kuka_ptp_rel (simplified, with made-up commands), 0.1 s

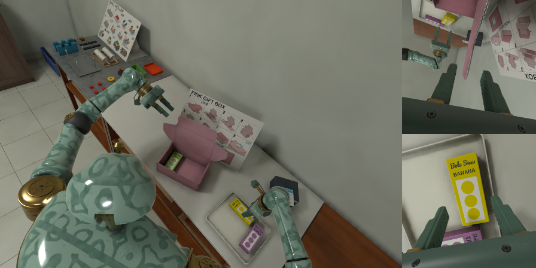R joints 56 71 -46 108 116 -102 -4, 470 -363 81, 7 19 -98, 92 -39 -1, 63. L joints 90 34 -56 59 158 -101 145, 630 146 284, -4 -90 -44, 100 -3 -2, 36. Torso joints 246. Base. Camera 9 -158 981, 63 13 -76, 39 -90 17

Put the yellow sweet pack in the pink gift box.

R: PTP_REL {A1 -0.84, A2 -0.64, A3 -0.17, A4 -0.39, A5 -1.34, A6 0.98, A7 -0.48}
R: GRIP(60.0)
